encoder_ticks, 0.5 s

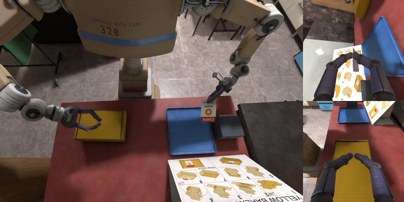R joints 74 52 -96 97 -32 22 141, 397 -144 145, 5 79 -62, 100 -6 0, 2, tips 0 -10 146, 0 9 147. L joints 21 82 -101 88 62 44 84, 296 396 148, 65 -74 -17, -25 0 -97, 0, tips 0 4 144, 0 -6 145. Torso joints 618. Base. Camera 557 69 800, -37 5 -93, 2 100 5
2885,2635,951,3156,1679,2301,3657,2,0,-10,146,0,9,147,2287,2984,896,3048,2751,2550,3006,0,0,4,144,0,-6,145,618,0,0,2048

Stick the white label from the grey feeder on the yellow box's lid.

2886,2630,951,3155,1678,2298,3660,2,0,-10,146,0,10,147,2285,2980,898,3040,2756,2551,3013,0,0,-17,131,0,25,124,618,-20,-112,2030
